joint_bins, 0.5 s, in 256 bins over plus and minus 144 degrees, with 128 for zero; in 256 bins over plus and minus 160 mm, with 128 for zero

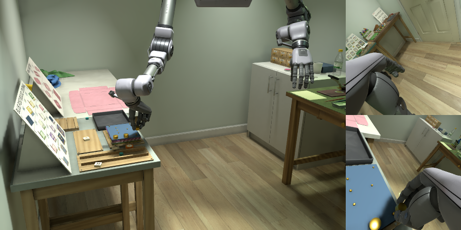R joints 13 6 63 13 -112 -156, 332 -332 71, -2 -13 -99, -92 40 -4, 13, tips 15 33 124, 22 60 126, 5 61 125, -12 42 56, -28 40 51. L joints -56 26 143 -1 -51 26, 217 314 266, 0 0 -100, -100 0 0, 96, tips 15 12 123, 26 -105 124, 5 -106 125, -16 -106 122, -40 -102 103. Torso joints 784. Base. Camera 1615 54 595, -93 -16 -33, -17 98 0

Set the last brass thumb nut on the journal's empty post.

130 128 124 129 129 120 0 128 128 128 128 128 128 128 128 128 128 128 128 128 128 128 128 128 128 128 128 128 255 128 128 128 128 128 128 128 128 128 128 128 128 128 128 128 128 128 128 128
